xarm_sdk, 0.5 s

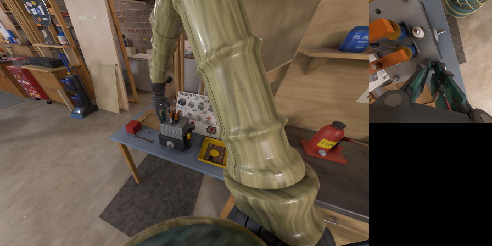R 746 -265 216, 1 1 -100, 4 100 1, 12. Base. Head -32 38. Camera 123 -46 681, 67 -42 -62, -53 -85 0
arm.set_servo_cartesian([746.1, -265.1, 215.9, 179.2, 0.3, 177.5])
arm.set_gripper_position(93)
base.move(0.0, 0.0, 0.0)
head.move(-32.1, 38.0)

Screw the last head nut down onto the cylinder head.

arm.set_servo_cartesian([746.9, -261.0, 216.5, 180.0, 0.3, 193.3])
arm.set_gripper_position(207)
base.move(-0.1, 0.0, 0.0)
head.move(-31.9, 37.9)
